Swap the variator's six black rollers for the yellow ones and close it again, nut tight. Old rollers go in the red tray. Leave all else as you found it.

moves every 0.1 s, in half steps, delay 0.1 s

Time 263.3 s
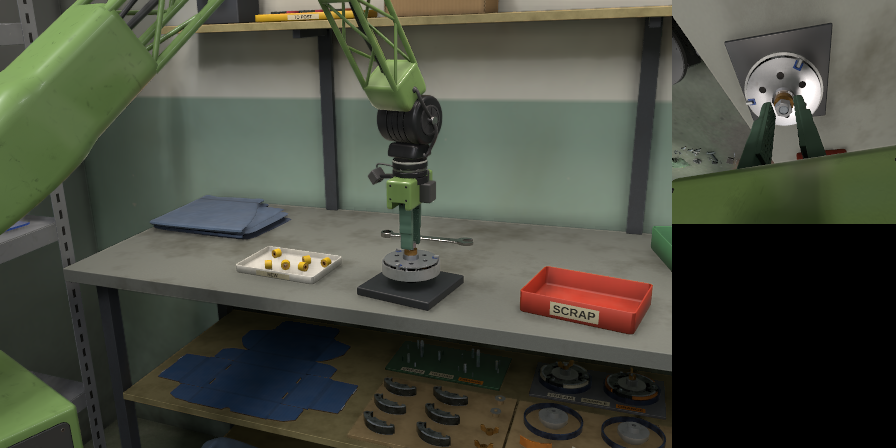C517 R528608550500600500560500580025e478456496

R500500500500582500500
R500502500500580500500
R500500500500580500500
R500500500500576500500
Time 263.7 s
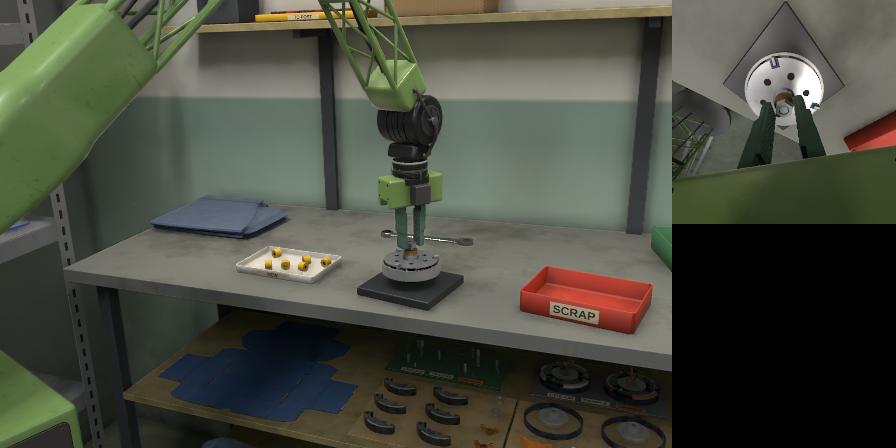C517 R528608550500600500596500530025e478457496

R500500500500548500500
R500500500500518500500
hold
R500500500500500500475
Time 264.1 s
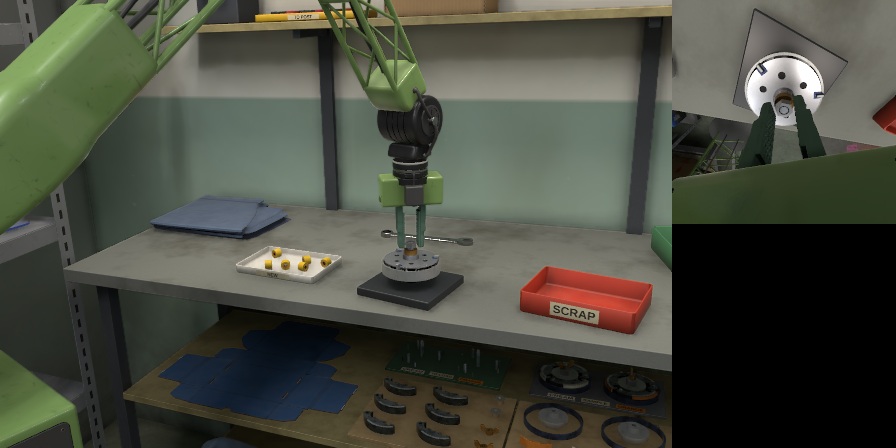C517 R528608550500600500600500508025e478457496

hold
hold
hold
hold
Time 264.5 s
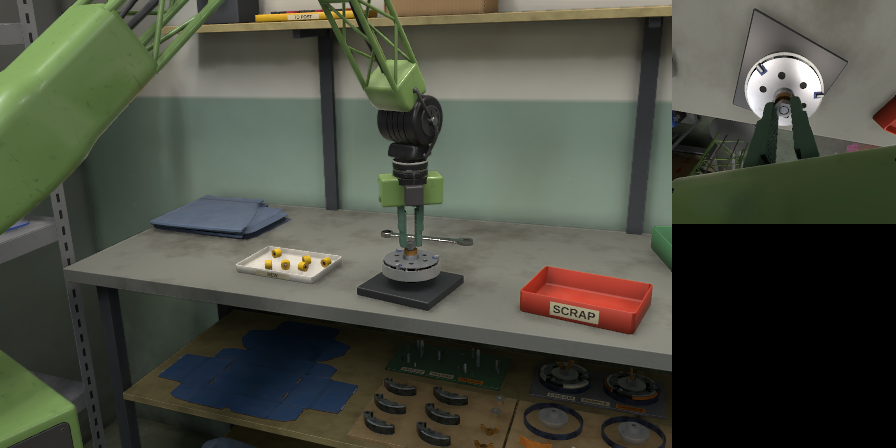C517 R528608550500600500600500508017e478457496

hold
hold
hold
R500500500500464500500
